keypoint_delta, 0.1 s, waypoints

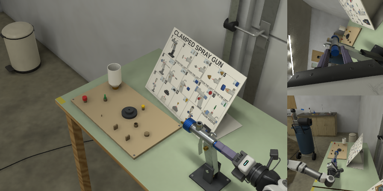R 238 862 752, -65 0 76, 39 86 33, 37. Base. Camera 1030, 0 65 76, 100 1 0

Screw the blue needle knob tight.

R499501500482529484519468517 B500500500
